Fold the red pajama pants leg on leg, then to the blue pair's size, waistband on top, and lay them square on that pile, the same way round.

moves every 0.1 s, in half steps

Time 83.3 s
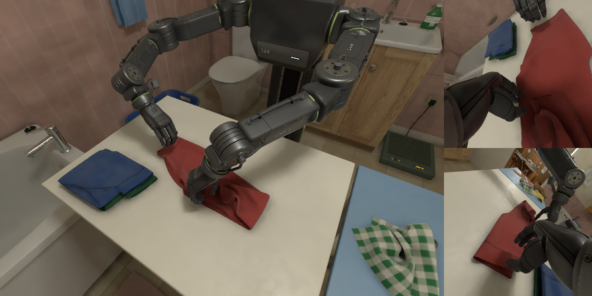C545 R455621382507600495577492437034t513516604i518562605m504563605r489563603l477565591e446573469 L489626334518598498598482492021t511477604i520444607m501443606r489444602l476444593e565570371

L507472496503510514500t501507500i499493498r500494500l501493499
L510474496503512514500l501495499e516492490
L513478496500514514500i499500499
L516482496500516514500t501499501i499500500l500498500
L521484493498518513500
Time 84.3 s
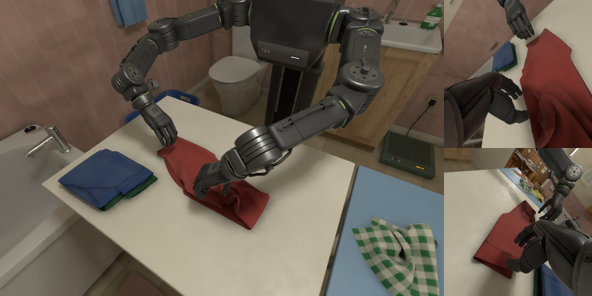C545 R456621381507600495577492437034t513516604i518562605m504563605r489563603l477565591e446573469 L494619331501600497596498472033t512483605i518438606m504438606r489438602l477436592e577570365

L538500494500520511500
L538512494501518510500
L535524497503518506500
L528534498501514504500
L520540500501510501500
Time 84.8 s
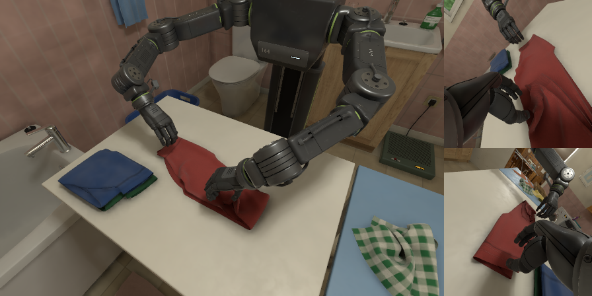C545 R456621381506600495577492437034t513516604i518562605m504563605r489563603l477565591e446573469 L501622329494600497591505458033t512483605i518438606m504438606r489438602l477436592e582573364

L513538505
L508536506
L506526506
hold
L503506503
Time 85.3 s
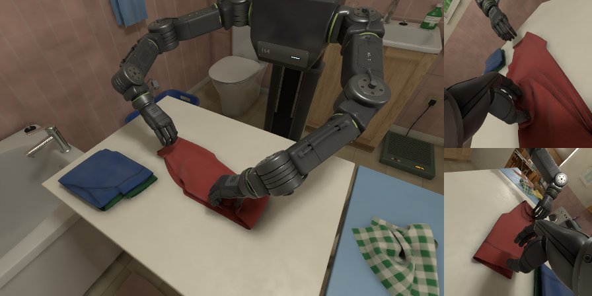C545 R456621381506600495577492437034t513516604i518562605m504563605r489563603l477565591e446573469 L503629329493600498590505456033t512483605i518438606m504438606r489438602l477436592e582577365

hold
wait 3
Lt501499500
L500498503
hold
hold
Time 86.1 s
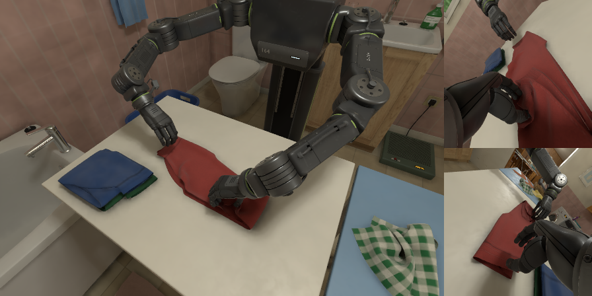C545 R456621381506600495577492437034t513516604i518562605m504563605r489563603l477565591e446573469 L503629329493600498590505456032t513483605i518438606m504438606r489438602l477436592e581577365

hold
Lt500498500i500502500m500501500r500501500l500501500
L501500504t500494500i500507500m500506500r500506500l500505500
L501500507499498501500
L500500508t500494500i500507500m500506500r500506500l500505500
L500500508t500495500i500507500m500506500r500506500l500505500
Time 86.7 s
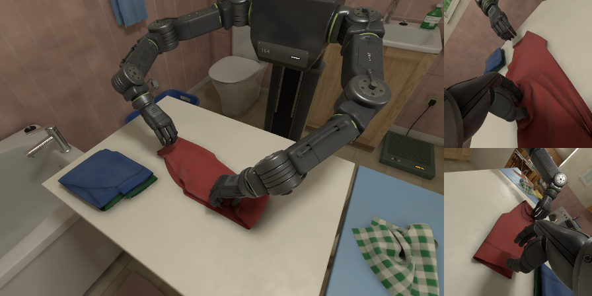C545 R456621381506600495577492437034t513516604i518562605m504563605r489563603l477565591e446573469 L502629330493600497590505457019t512477605i518446606m504445606r489445602l477442592e582577364

L500498508t500495500i500507500m500506500r500506500l500505500
L501498507t500495500i500507500m500506500r500506500l500505500
L501498507t500494499i500507499m500506499r500506500l500505500
L501498507t500494499i500507499m500506499r500506500l500505500
L500498506t500495500i500507499m500506500r500506500l501505500
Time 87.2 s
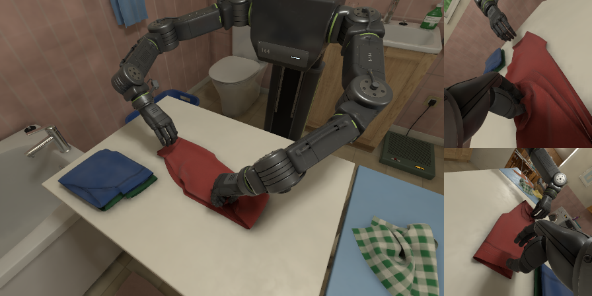C545 R456621381506600495577492437034t513516604i518562605m504563605r489563603l477565591e446573469 L502629331493600497590505457004t512470604i518455606m504453605r489453603l476449592e583577364

L500498506t500496500m500505500r500506499l501505500
L498498504t500496500i500506498m500505500r500506499l500505500
L498498504t500494499m500506499r500505500l500505500
Lt501493499l500505500
Li499503499m500502499l500506500
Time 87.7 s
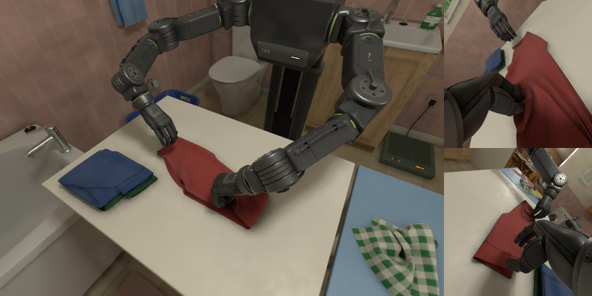C545 R456621381506600495577492437034t513516604i518562605m504563605r489563603l477565591e446573469 L501629331493600497590505457000t512469605i519458605m503459606r489461603l477456592e583577364

Lt502488496i498506498m500502498
Lt502483494i498509497m500504498
Lt502483493i498510496
Li499510496m501505498
Lt502483494
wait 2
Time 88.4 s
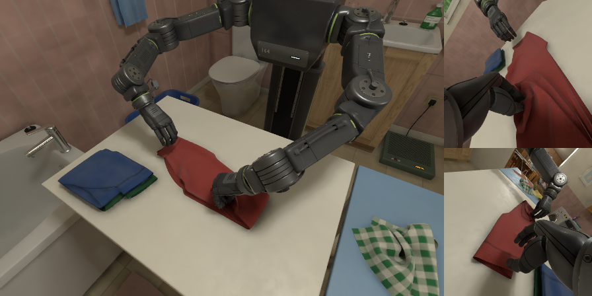C545 R456621381506600495577492437034t513516604i518562605m504563605r489563603l477565591e446573469 L501629331493600497590505457000t512468605i518458606m504459606r489461603l476461592e583577364

L498494504499500499500
L493488504499500496500
L484484504497500494500
L477482505497500494500
L472486508496500493500
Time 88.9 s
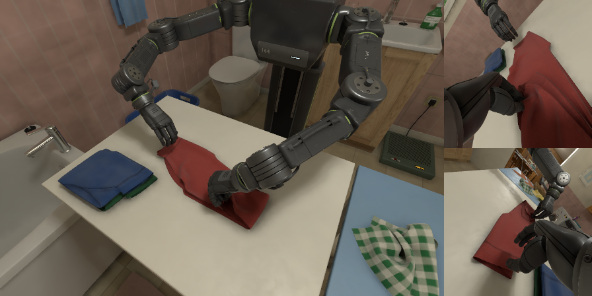C545 R456621381506600495577492437034t513516604i518562605m504563605r489563603l477565591e446573469 L499627331496600496590502457000t512468605i518457606m504459606r489461603l476461592e580576365

L467488509496500490500
L467494509496500490500
L469498511496500490500
L473502509495500491500
L479504509495500491500
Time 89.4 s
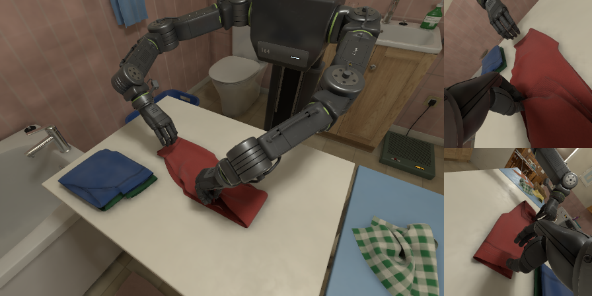C545 R456621381506600495577492437034t513516604i518562605m504563605r489563603l477565591e446573469 L492627332502600494590495457000t512468605i518457606m504459606r489461603l476461592e569573369

L489504508
hold
hold
hold
hold
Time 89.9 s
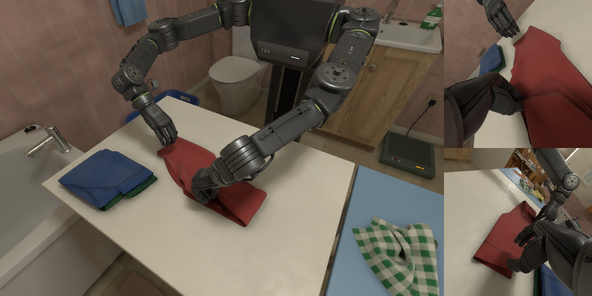C545 R456621381506600495577492437034t513516604i518562605m504563605r489563603l477565591e446573469 L491627333505600492590493457000t511467605i518457606m504462605r489461603l476461592e564573372

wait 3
L506498503t502487495i499508497m500500499r500499500l500498500
L506498503500500503500t502497498i499499500m499492501r500492500l499491501
L504498502t501509500i499488500m499485502r499485501l499483501
Lt501513500i499485500m500484501r500481500l500483500
L503498500t501515500i499484498m500486500
